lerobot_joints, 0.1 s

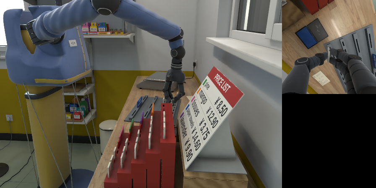R joints 109 28 -122 93 -67 19 -1, 818 -166 160, -7 3 -100, -90 43 8, 0, tips 0 -13 176, 15 10 177, -15 9 178. Torso joints 832. Base. Camera 950 -1421 586, -23 92 -30, 97 24 -1
{"j1.pos": 108.5, "j2.pos": 28.2, "j3.pos": -121.6, "j4.pos": 93.0, "j5.pos": -66.8, "j6.pos": 19.1, "j7.pos": -1.3, "grip.pos": 0, "thumb_x.pos": 0.0, "thumb_y.pos": -12.7, "thumb_z.pos": 175.8, "index_x.pos": 15.2, "index_y.pos": 9.7, "index_z.pos": 177.3, "middle_x.pos": -15.2, "middle_y.pos": 9.1, "middle_z.pos": 177.7, "t1.pos": 832.2, "forward.pos": 0.0, "left.pos": 0.0, "turn_left.pos": 0.0}

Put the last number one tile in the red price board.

{"j1.pos": 109.1, "j2.pos": 30.7, "j3.pos": -120.3, "j4.pos": 93.2, "j5.pos": -68.4, "j6.pos": 19.2, "j7.pos": 5.4, "grip.pos": 0, "thumb_x.pos": 0.0, "thumb_y.pos": 12.1, "thumb_z.pos": 162.9, "index_x.pos": 15.2, "index_y.pos": -8.0, "index_z.pos": 168.0, "middle_x.pos": -15.2, "middle_y.pos": -11.3, "middle_z.pos": 168.0, "t1.pos": 832.2, "forward.pos": 0.0, "left.pos": 0.1, "turn_left.pos": 0.0}
